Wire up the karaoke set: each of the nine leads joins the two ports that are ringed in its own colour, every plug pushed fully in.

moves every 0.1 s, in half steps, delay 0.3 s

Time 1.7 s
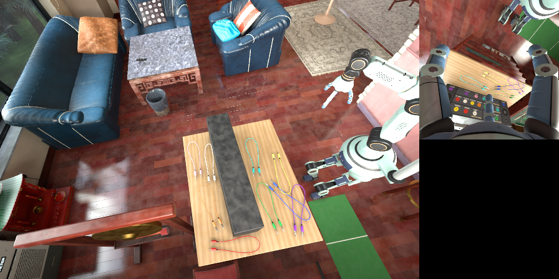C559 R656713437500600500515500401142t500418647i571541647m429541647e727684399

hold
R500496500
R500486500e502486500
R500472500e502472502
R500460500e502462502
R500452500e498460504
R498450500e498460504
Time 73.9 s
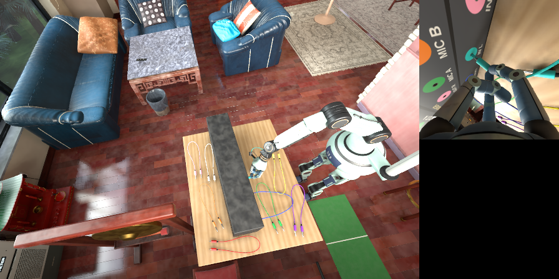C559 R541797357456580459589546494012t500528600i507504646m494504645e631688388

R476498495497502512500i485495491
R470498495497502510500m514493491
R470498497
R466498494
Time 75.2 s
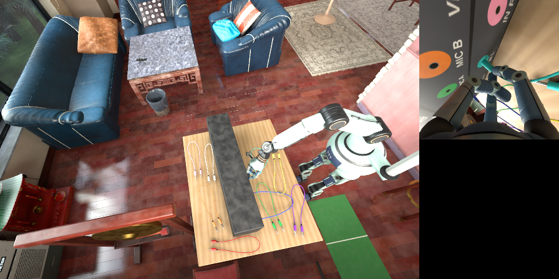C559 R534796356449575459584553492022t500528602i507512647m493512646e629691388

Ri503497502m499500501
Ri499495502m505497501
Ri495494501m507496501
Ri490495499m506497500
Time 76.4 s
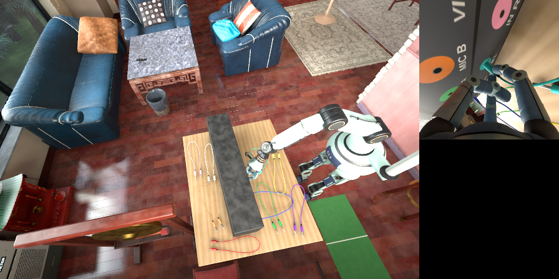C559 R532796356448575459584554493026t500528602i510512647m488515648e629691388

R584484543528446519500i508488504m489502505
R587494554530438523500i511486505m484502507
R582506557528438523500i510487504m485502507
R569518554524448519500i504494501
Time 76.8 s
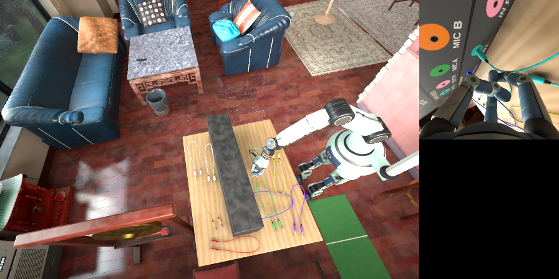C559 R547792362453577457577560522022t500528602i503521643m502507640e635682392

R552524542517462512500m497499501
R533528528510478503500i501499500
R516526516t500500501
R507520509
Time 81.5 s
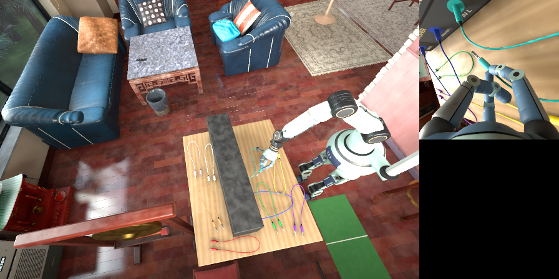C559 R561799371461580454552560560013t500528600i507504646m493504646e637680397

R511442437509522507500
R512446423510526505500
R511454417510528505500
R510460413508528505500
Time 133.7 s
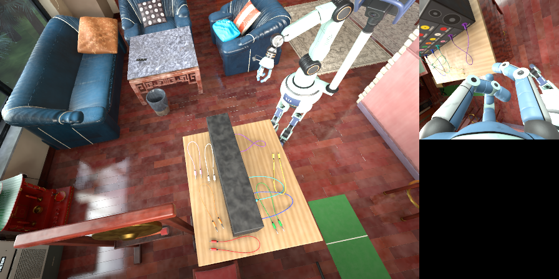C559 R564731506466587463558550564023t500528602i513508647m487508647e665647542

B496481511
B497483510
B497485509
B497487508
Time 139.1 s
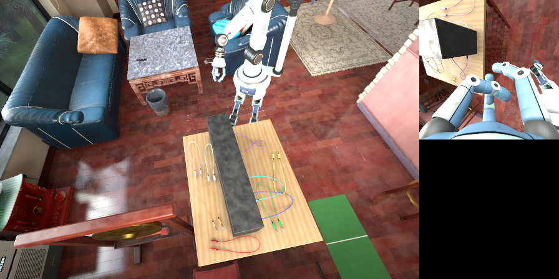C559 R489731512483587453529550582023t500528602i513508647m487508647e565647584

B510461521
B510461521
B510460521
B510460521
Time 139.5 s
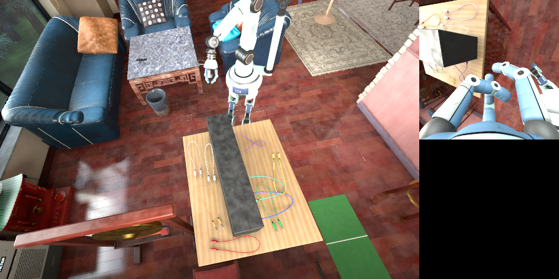C559 R476731508486587452524550583023t500528602i513508647m487508647e548647585

B510460521
B511460522
B511459522
B511459522
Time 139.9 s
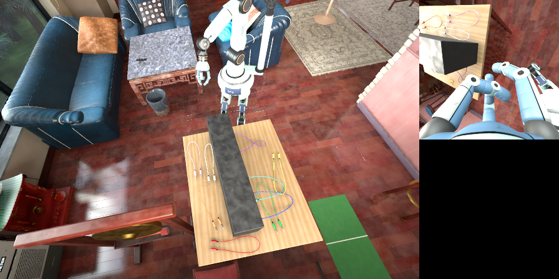C559 R463731505489587451518550585023t500528602i513508647m487508647e529647586

B510459521
B510460521
B510459522
B511459522
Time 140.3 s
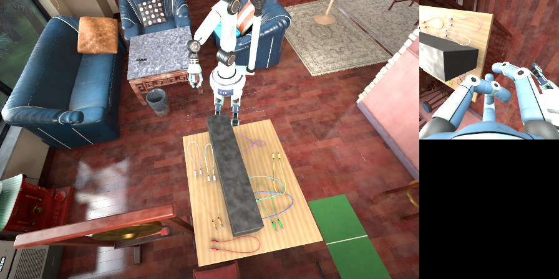C559 R449731499492587451513550586023t500528602i513508647m487508647e511647585

B511459522
B511460522
B510460521
B510460521
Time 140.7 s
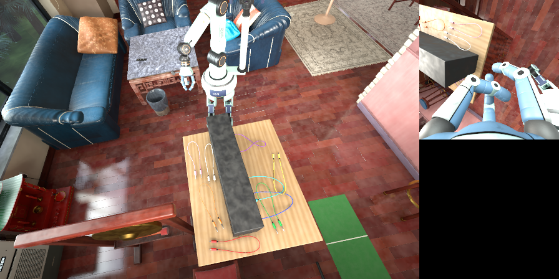C559 R437731494496587450507550586023t500528602i513508647m487508647e492647583

B510460522
B510460522
B510460521
B510461520
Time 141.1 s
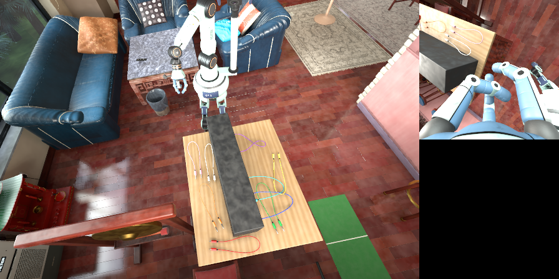C559 R424731487499587450501550587023t500528602i513508647m487508647e474647580

B510461520
B510462521
B510462521
B510462520
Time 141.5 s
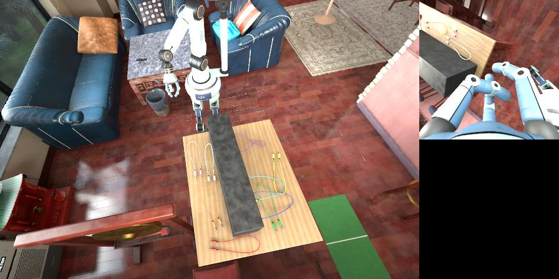C559 R413731480502587450495550587023t500528602i513508647m487508647e456647576

B510463519
B509464519
B509464519
B509465519
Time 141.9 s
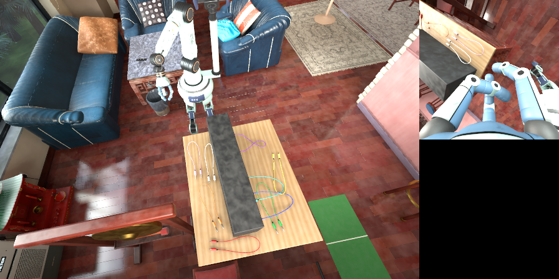C559 R402731472505587450490550586023t500528602i513508647m487508647e439647571

B509465519
B509466518
B509467518
B508468517
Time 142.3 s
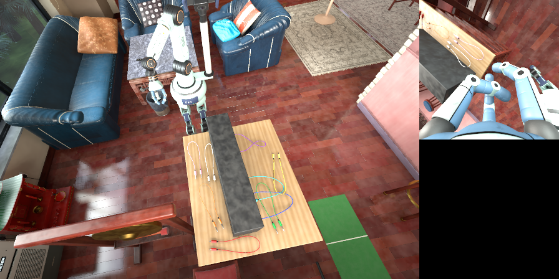C559 R393731465508587451485550585023t500528602i513508647m487508647e424647566

B508468517
B508469517
B508470516
B507471515
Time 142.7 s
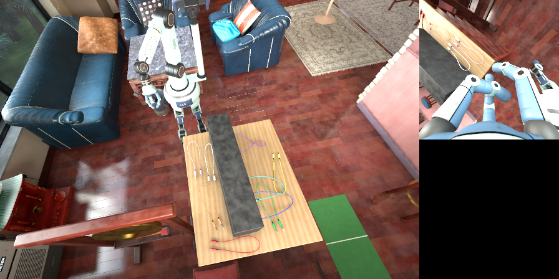C559 R384731457511587451480550584023t500528602i513508647m487508647e411647559

B507472515
B507473515
B506474514
B506475513
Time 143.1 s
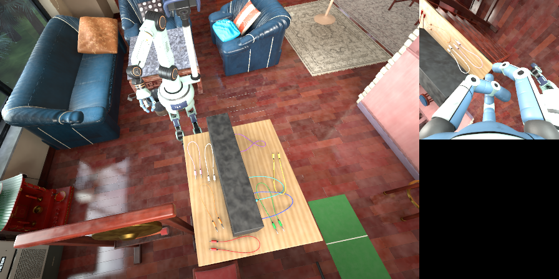C559 R377731450513587452476550583023t500528602i513508647m487508647e398647553

B506476513
B506476513
B506478512
B505479511
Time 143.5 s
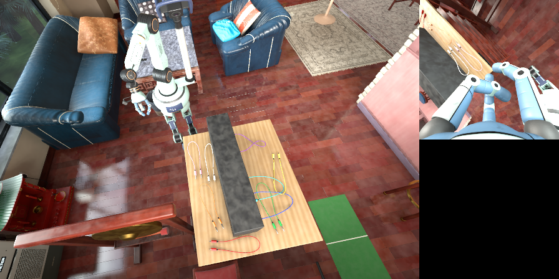C559 R371731443515587453473550582023t500528602i513508647m487508647e388647548

B505480510
B505481510
B504482510
B504483509
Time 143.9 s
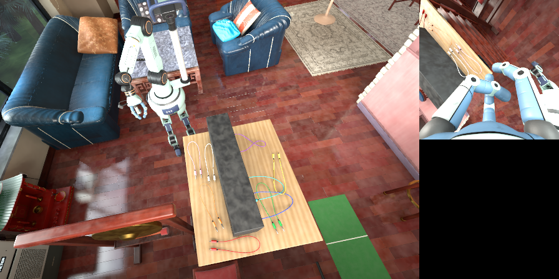C559 R367731437517587453470550581023t500528602i513508647m487508647e380647543

B504484508
B504486507
B503487507
B503488507
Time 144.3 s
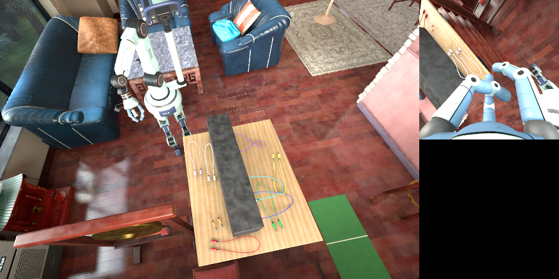C559 R363731433518587454467550580023t500528602i513508647m487508647e373647538

B502489506
B502491505
B502492504
B502493504
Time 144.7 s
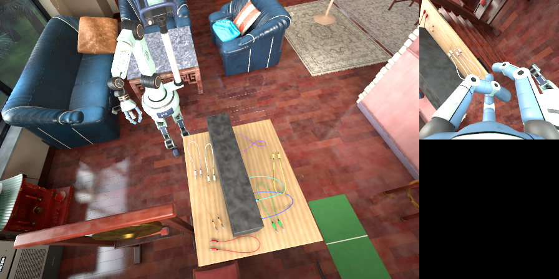C559 R360731429519587454466550580023t500528602i513508647m487508647e369647535

B501494503
B501495502
B501497502
B501498501
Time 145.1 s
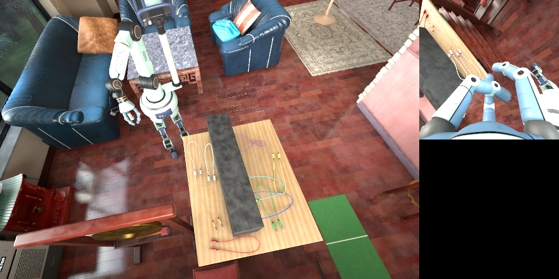C559 R359731427520587454465550579023t500528602i513508647m487508647e366647533

hold
hold
hold
hold
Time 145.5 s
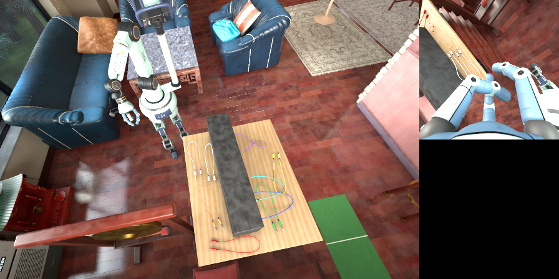C559 R358731426520587454464550579023t500528602i513508647m487508647e365647533

R521510488501496498500
R543524473500494494500
R568538456496496488500
R586548445491498482500
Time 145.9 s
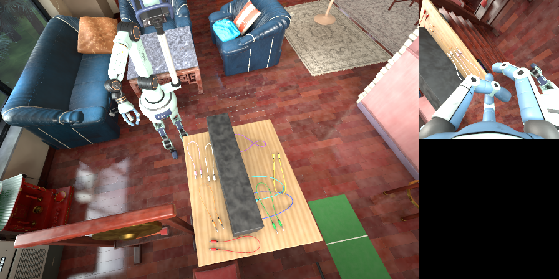C559 R358732426521587454464550579023t500528602i513508647m487508647e365647531

R593552443491502482500
R595554444493504485500
R593556445493506489500
R593558445492508491500
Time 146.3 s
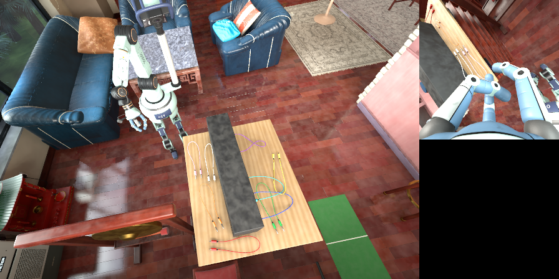C559 R375740415530583452467556576023t500528602i513508647m487508647e362647518

R594558448494510494500
R591558449494510498500
R591560449496512501500
R591560451497514501500
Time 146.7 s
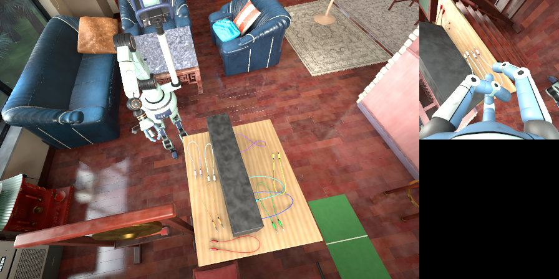C559 R395753403533578447475561575023t500528602i513508647m487508647e366651501

R591562451497514503500
R588562452496516505500
R585566455498518506500
R584568459500518506500
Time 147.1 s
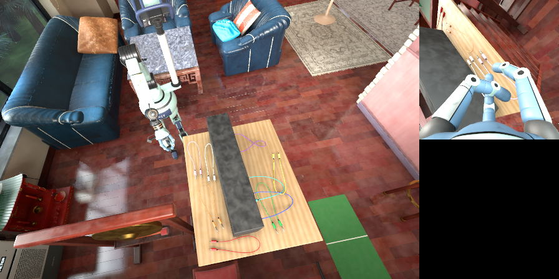C559 R414766392528577443482563576023t500528602i513508647m487508647e377660484

R579572461499520508500
R573576466499520508500
R558570478502518507500
R541560486502514505500
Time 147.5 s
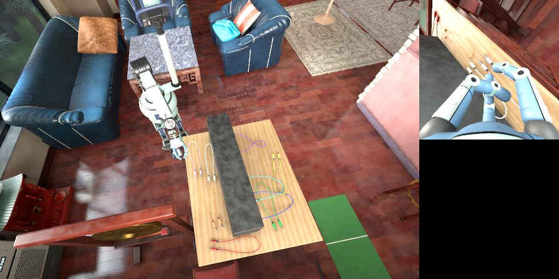C559 R432782382516578440489562577023t500528602i513508647m487508647e393675472

R523544493501508503500
R513530498501502503500
R507518498
R503510499
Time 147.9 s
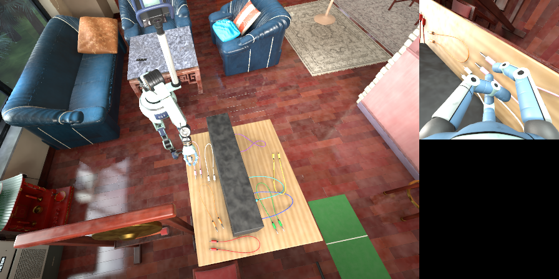C559 R443796378505580440495560580023t500528602i513508647m487508647e403688465

hold
R500500500
hold
hold
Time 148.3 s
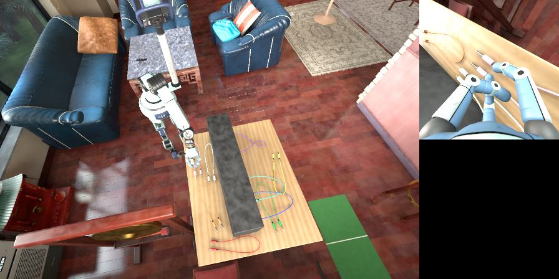C559 R444800378504580440495560580023t500528602i513508647m487508647e404690465

R499506489500492500500
R498514480500484500500
R499522483500488500500
R501524490
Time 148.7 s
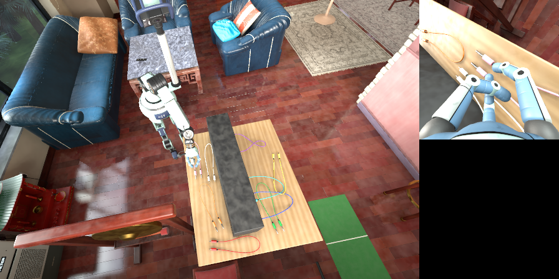C559 R445800377505580440493560580023t500528602i513508647m487508647e404690464

R501522496500498500500
R500518500
R500512500
R500508500
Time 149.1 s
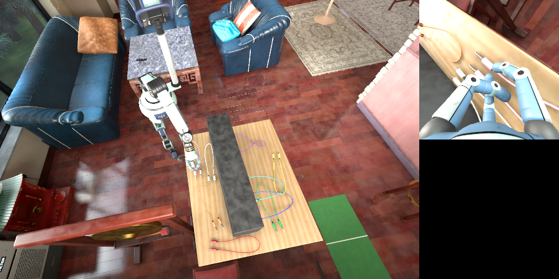C559 R445805374509580441488560579023t500528602i513508647m487508647e404694461

hold
hold
hold
R500502500
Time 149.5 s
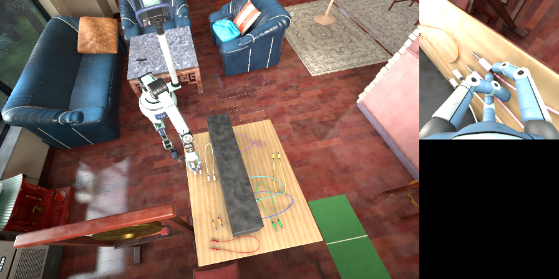C559 R445807374509580441488560579023t500528602i513508647m487508647e404695461

hold
R500502500
hold
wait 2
Ri491495498m509495498
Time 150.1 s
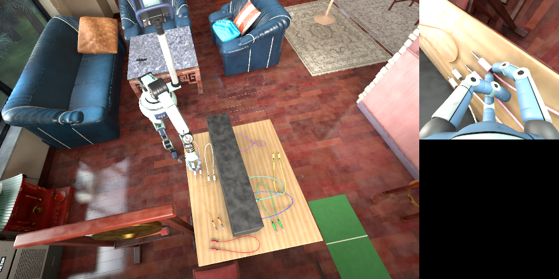C559 R445807374509580441488560579023t500528602i513508647m487508647e404696460

Ri490494497m510494497
Ri490494496m509494496
Ri491495495m509495495
Ri487495493m512494493
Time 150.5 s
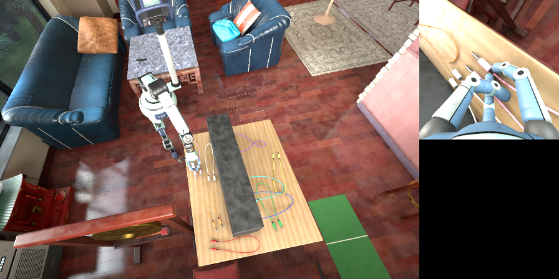C559 R445807374509580441488560579017t500528602i510506646m491506646e404696460

Rt500500498i486496492m514496492
Rt500500497i484498491m515498491
Ri483501491m517501491
Ri482502491m518502491
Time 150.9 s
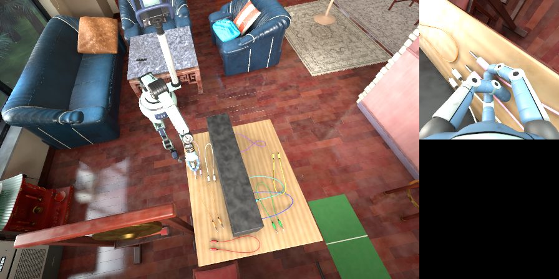C559 R445807374509580441488560579012t500528602i507500645m493500645e404696460

hold
hold
R500498500
R500488500
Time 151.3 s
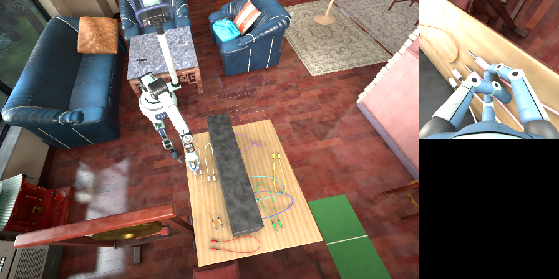C559 R445807374509580441488560579012t500528599i506503645m493503645e404696460

R500476500
R500468500
R500466500
R500474500
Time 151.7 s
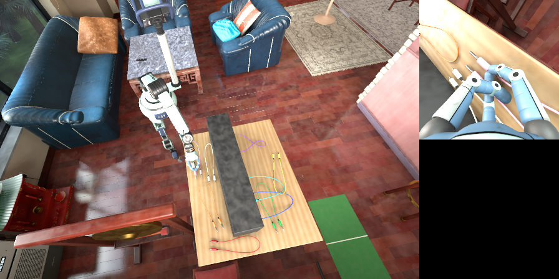C559 R445805374509580440488560579012t500528599i506503646m493504646e404694461

R500484500
R501492498
R501496498
hold
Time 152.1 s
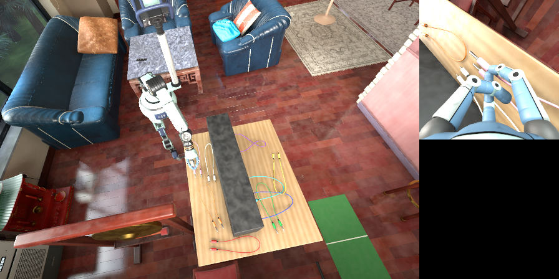C559 R444799374509580441488560579012t500528599i506503646m493504646e403690463

hold
hold
R499494502
R501484503497500501500
